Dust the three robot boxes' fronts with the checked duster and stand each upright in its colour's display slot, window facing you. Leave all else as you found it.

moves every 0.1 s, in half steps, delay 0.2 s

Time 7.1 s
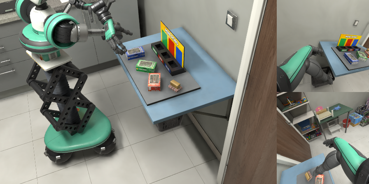C544 R469696540574567494476518405096t515488623i521606624m504606625r487607622l472604602e443728617 L406754713544565438411521459096t515512623i521394624m504394625r487393622l472396602e304776696

hold
B500499500
B499496499
B498491498
B497487497
B496482496
B495478495
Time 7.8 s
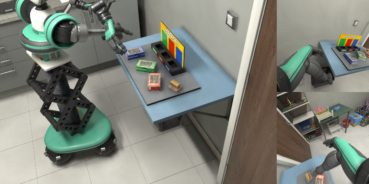C544 R469695539574567493476517405096t515488623i521606624m504606625r487607622l472604602e444728615 L407754711544564438411521459096t515512623i521394624m504394625r487393622l472396602e305776695

B494474494
B494470493
R500500498 B493466493
B492463492
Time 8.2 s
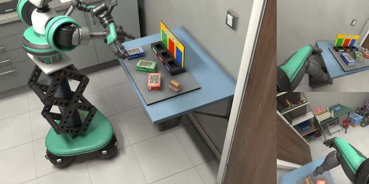C544 R472695528574567492474518405096t515488623i521606624m504606625r487607622l472604602e448728606 L412754702543564437411521460096t515512623i521394624m504394625r487393622l472396602e310776687

B491460491
B490457490
B490454490
B489451489
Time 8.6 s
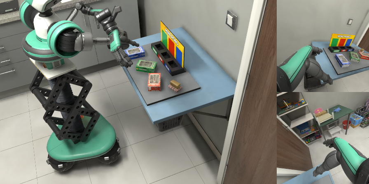C544 R477695512574567491472517406096t515488623i521606624m504606625r487607622l472604602e454728590 L421754687542564436410521462096t515512623i521394624m504394625r487393622l472396602e319776674

B489449488
B488448488
B488446488
B488445488
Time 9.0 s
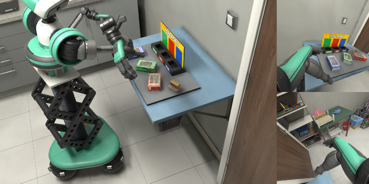C544 R483695489574567488469517406096t515488623i521606624m504606625r487607622l472604602e463728568 L433754666540564435409521465096t515512623i521394624m504394625r487393622l472396602e330776656

B488444487
B487444487
B487443487
B488444488
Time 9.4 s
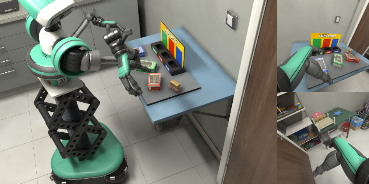C544 R489695463573567486466518408096t515488623i521606624m504606625r487607622l472604602e471728542 L445754641538564433408521469096t515512623i521394624m504394625r487393622l472396602e342776636

B488444488
B488446488
B488447488
B488449488
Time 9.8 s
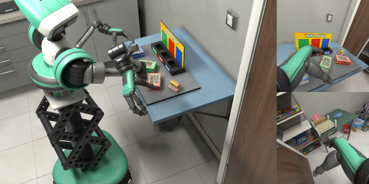C544 R494696436573567483463518409096t515488623i521606624m504606625r487607622l472604602e479728516 L456754616535565432406521472096t515512623i521394624m504394625r487393622l472396602e353776614

B489450489
B490453489
B490455490
B491458490
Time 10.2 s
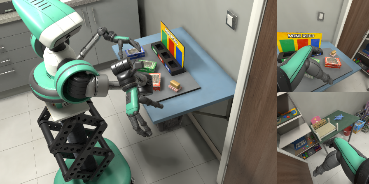C544 R497696411572567481460518410096t515488623i521606624m504606625r487607622l472604602e486728492 L466754592533565431406521475096t515512623i521394624m504394625r487393622l472396602e363776594

B492462492
B492465492
B493469493
B494472494
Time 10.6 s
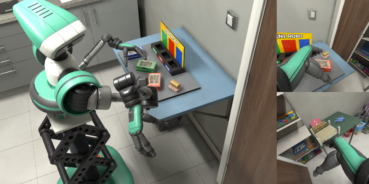C544 R500696390571567479457518411096t515488623i521606624m504606625r487607622l472604602e490728471 L474754572531565430405521478096t515512623i521394624m504394625r487393622l472396602e371776577

B495477495
B495481495
B497485496
B498489498
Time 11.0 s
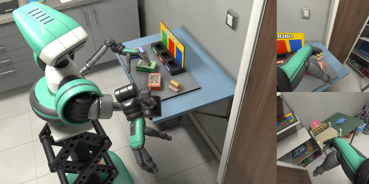C544 R501696377571567477455518412096t515488623i521606624m504606625r487607622l472604602e493728458 L478754559530565430404521480096t515512623i521394624m504394625r487393622l472396602e375776566

B499494499
hold
hold
L506502502502498500500t500499500i500501500m500502500r500502500l500501501
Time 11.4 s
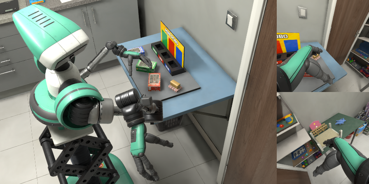C544 R502696371571567477455518413096t515488623i521606624m504606625r487607622l472604602e494728452 L480754554529565429404521480096t515512623i521394624m504394625r487393622l472396602e377776561

L518506499504494502500t500493501i500507501m500507500r500507500l500505503
L540514497510486507500t500489501i500512501m500512500r500512500l500508504
L562522496515478509500t500485501i500514501m500512500r500512500l500508504
L584530498521472511500t500487500i500512500m500512500r500512500l501508504
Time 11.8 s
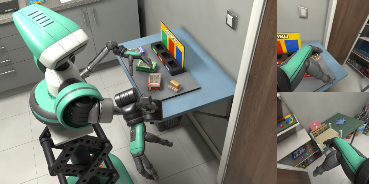C544 R501695372571567477455518413096t515488623i521606624m504606625r487607622l472604602e494728452 L482754554530566431405521479096t515510624i521397625m504396625r487396622l472397603e378776561

L598534497525466514500t500488500i500511500m500512500r500512500l501507503e566488504
L608538499527460516500t500495500i500501500m500502500r500507500l500508502e575478517
L612538500529458516500t501480499i500509500m500505500r500506500l500508501e583468524
L606536501531458516500t500497500i500504500m500504500l500503500e589456524
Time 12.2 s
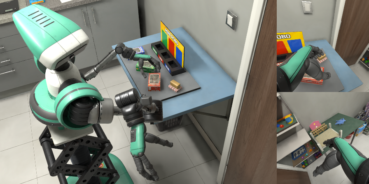C544 R501695371571567477455518413096t515488623i521606624m504606625r487607622l472604602e494728452 L498761554535577446408517464065t515493624i521414626m504412625r488412622l473409608e388774562

L596532501529460516500t500490499i500506499l500502500e591448522
L580530501525466512500t499506500i500499500e579448517
L560530502519472509500m500501500e563454512
L534526502512484505500e535470510
